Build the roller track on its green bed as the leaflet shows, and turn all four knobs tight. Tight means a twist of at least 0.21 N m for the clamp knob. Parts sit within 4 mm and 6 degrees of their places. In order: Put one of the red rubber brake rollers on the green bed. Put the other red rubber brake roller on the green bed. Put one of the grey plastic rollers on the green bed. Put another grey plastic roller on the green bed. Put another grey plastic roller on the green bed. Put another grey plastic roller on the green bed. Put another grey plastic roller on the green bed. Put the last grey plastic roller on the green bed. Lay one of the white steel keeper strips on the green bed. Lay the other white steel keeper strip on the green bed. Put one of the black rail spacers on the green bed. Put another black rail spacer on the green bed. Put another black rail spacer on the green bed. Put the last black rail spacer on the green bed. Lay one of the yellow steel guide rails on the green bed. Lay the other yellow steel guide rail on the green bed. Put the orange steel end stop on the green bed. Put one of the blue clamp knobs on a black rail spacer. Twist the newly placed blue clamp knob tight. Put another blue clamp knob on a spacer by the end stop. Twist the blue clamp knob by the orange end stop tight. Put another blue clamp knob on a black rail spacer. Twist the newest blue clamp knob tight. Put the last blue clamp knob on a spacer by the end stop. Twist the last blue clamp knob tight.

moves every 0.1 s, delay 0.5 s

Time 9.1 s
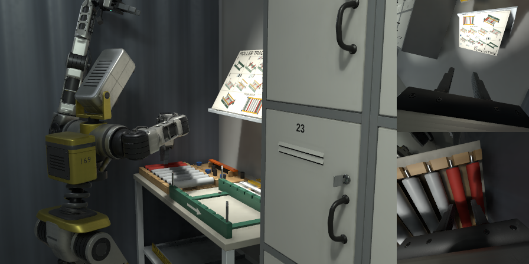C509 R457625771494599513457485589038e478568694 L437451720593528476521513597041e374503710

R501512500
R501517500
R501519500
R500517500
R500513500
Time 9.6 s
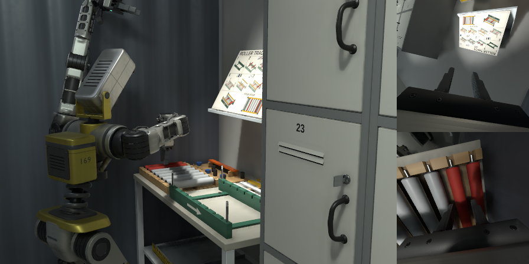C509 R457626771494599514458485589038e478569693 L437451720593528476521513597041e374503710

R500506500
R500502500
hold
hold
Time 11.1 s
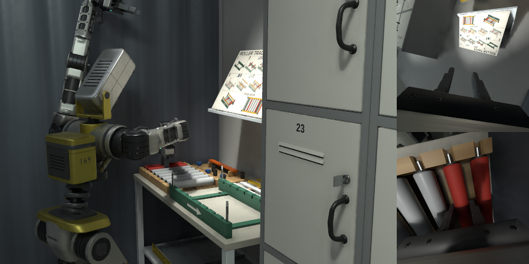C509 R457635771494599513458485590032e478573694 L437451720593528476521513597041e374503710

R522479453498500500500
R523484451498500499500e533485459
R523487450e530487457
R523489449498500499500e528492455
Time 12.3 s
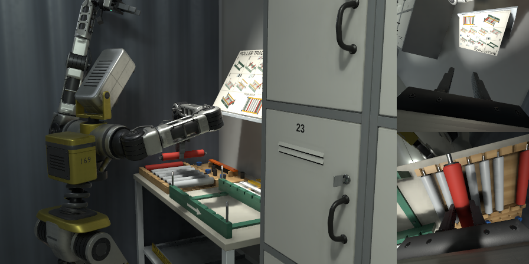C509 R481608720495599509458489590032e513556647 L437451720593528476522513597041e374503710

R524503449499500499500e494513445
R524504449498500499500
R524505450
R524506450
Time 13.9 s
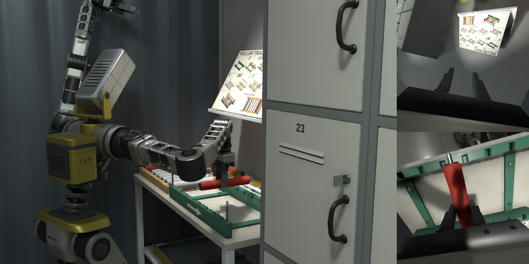C509 R521617632498600503458496591032e488582568 L437451720593528476522513597041e374503711

R507504487
R502504496
R500503500
R500501501
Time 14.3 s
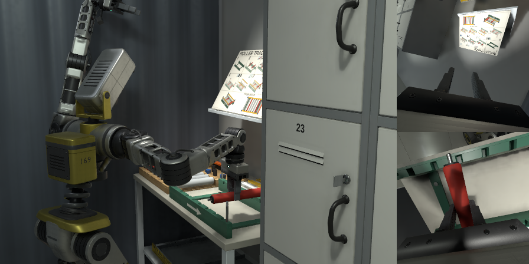C509 R531622611499600501458499591032e479581562 L437451720593528476522513597041e374503710

R500500501
hold
hold
R499503501
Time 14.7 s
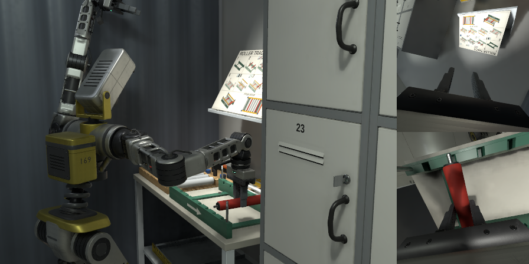C509 R533624606500600500458500591032e478581562 L437451720593528476521513597041e374503710

R499507501
R499511501
R499512500
R499511500
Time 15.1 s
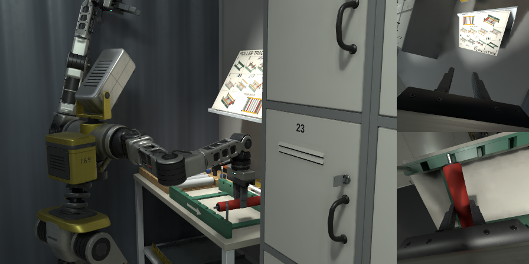C509 R533625607500600500458500591032e478581562 L437451720593528476521513597041e374503710

R500509500
R500505500
hold
R500500500
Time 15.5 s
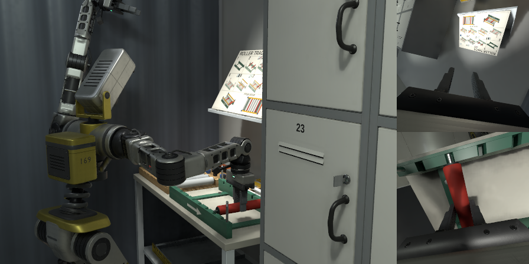C509 R533630607500600500458500591032e477581561 L437451720593528476521513597041e374503710

hold
R500501500500500500511
hold
hold
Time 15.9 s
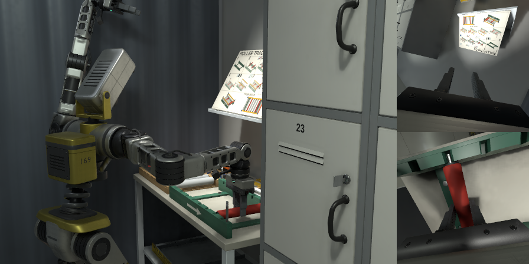C509 R533632607500600500457500591032e477581561 L437451720593528476521513597041e374503710

hold
R500498500e500504500
R500489500
R500478501500500500496
R498467504
R495462510501500501500e506486502
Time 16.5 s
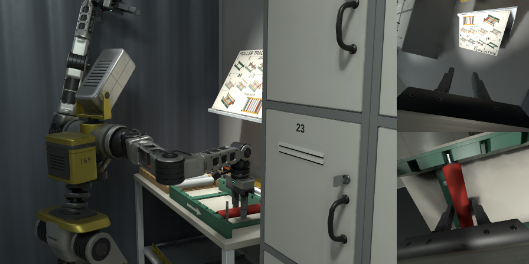C509 R533632607500600500457500591043e477581561 L437451720593528476521513597041e374503710

R489463523503500502500e510483505
R484469534504500502500e513487507
R480479542505500502500e515491509
R478488547505500503500 Le500501503
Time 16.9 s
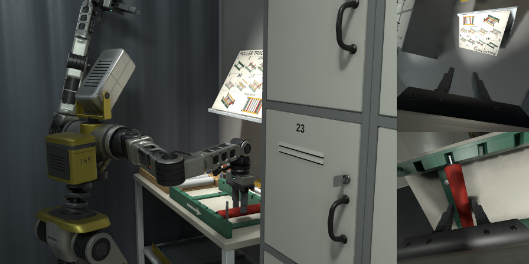C509 R533626607500600500458500591039e478581562 L437451720593528476521513597041e373503711

R477496549505500503500
R477501549504500502500
R476503548503500501500
R476504548502500501500
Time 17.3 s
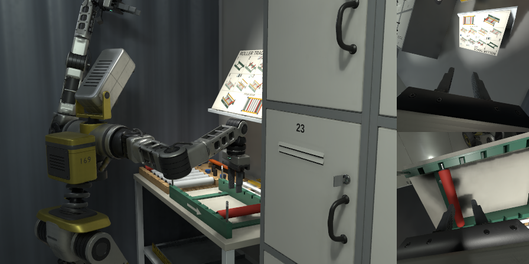C509 R527611619498600505458495590039e483575564 L437451720593528476521513597041e374503709

R477504548502500501500
R477504548502500501500
R477504548502500501500
R477504548
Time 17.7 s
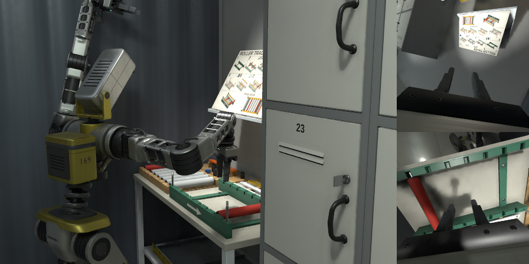C509 R517609640495599511458488590039e493574572 L437451720593528476521513597041e374503710

R478504548502500501500
R477504548e520499548
R477504548
R477504548502500500500
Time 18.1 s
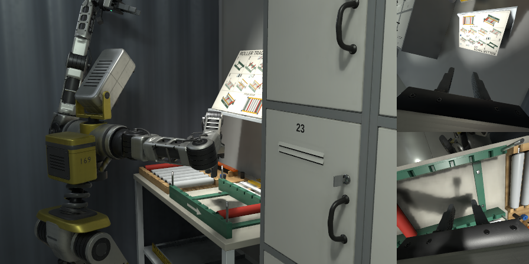C509 R509611659494599513458486590039e503574582 L437451720593528476521513597041e374503710

R477505548502500501500
R478504547
R478504548502500501500
R477504548e496499550
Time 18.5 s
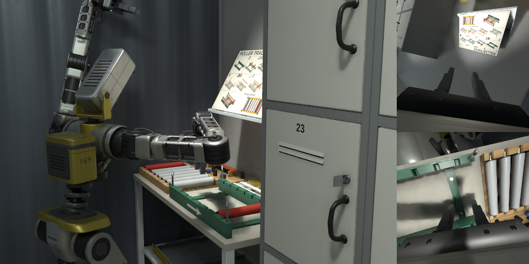C509 R499613680493599515458484589039e514574603 L437451720593528476521513597041e374503710

R477504548502500500500e492498550
R477504548502500500500e489499548
R477504548502500501500
R478504548502500501500
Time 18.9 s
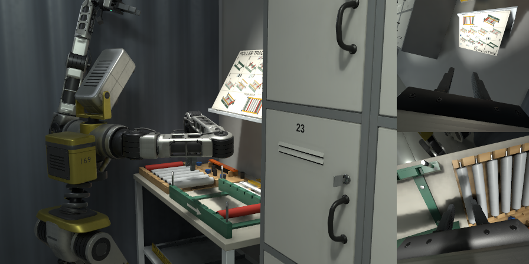C509 R487615704492598516458482589039e518575632 L437451720593528476521513597041e374503710

R478505548502500501500
R478505548502500501500
R478504548503500500500
R478504548503500500500
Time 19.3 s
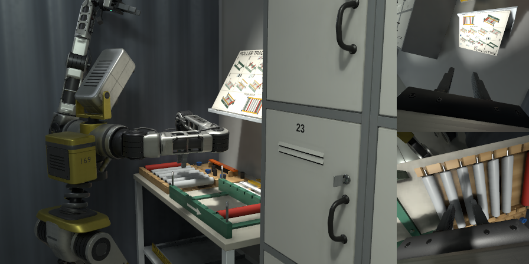C509 R477617725491598518459480589039e513574654 L437451720593528476521513597041e374503710

R478504548503500501500
R478504549503500501500
R479505548503500501500
R481504545503499501500
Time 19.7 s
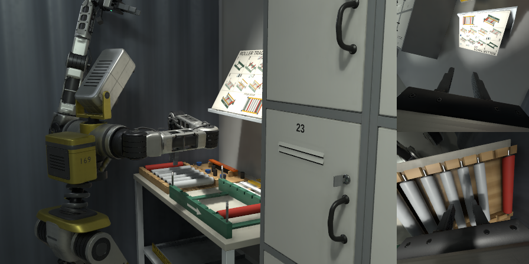C509 R469618744490597520459478588039e506575669 L437451720593528476521513597041e374503710

R485503536503499501500
R490502525
R496503513
R500503504
